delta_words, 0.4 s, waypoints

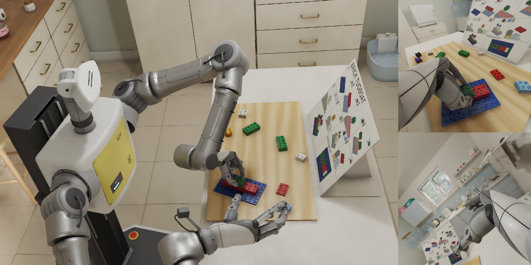R 47 874 680, 51 14 85, 86 -15 -49, 104, tips 9 -10 133, 25 112 135, 7 113 135, -11 113 131. L 5 1156 1007, 42 88 -21, -46 1 -89, 21, tips 14 -25 134, 16 -76 135, 7 -48 69, -11 -47 61. Camera 1216, -8 68 73, 99 11 0

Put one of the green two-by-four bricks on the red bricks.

R away 1 tipaway 0 L right 29 up 36 away 40 cw 10 open 13t498509500i500491500m500501511r500503509
